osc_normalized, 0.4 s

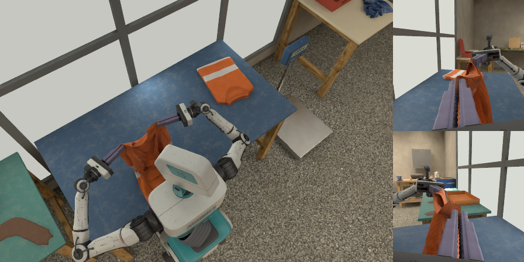R 459 -114 297, 24 97 -3, 96 -24 -15, 4. L 453 118 296, 27 -96 -3, -95 -27 15, 4. Base. Camera -298 249 1684, 38 -31 -87, -60 -80 3

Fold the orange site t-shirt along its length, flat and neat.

[0.182, 0.005, -0.122, 0.004, 0.137, -0.008, 1.00, 0.182, 0.001, -0.118, -0.008, 0.144, 0.019, 0.91, 0.000, 0.000, 0.000]
